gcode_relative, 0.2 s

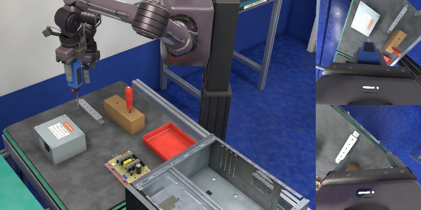R 448 -59 123, 0 0 -100, -13 -99 0, 110. L 446 305 358, 1 -1 -100, -46 -89 0, 42. Base. Camera 180 1555 1183, -2 -79 -61, -100 1 2

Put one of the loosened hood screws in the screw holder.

T2 G91 G1 X0.0 Y0.0 Z0.0 A0.0 B0.0 C0.0 S31.9
M100 (base) 0.0 0.0 0.2
